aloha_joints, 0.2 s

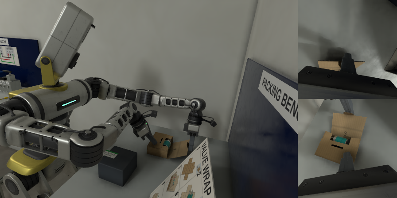R joints 83 -6 -90 92 -131 77 71, 423 183 920, 51 31 -80, 52 -85 0, 0. L joints 75 31 -59 54 -100 94 22, 589 235 903, 2 -28 -96, 5 -96 28, 0. Torso joints 368. Base. Camera 637 -495 1382, -33 88 -33, 93 37 5
[1.301, 0.537, -1.026, 0.942, -1.740, 1.639, 0.386, 0.00, 1.449, -0.112, -1.574, 1.610, -2.289, 1.348, 1.237, 0.00, 0.368, 0.000, 0.000, 0.000]

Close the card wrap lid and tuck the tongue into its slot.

[1.302, 0.589, -1.011, 1.056, -1.715, 1.686, 0.452, 0.00, 1.441, -0.115, -1.582, 1.599, -2.286, 1.344, 1.234, 0.00, 0.367, 0.000, 0.000, 0.000]
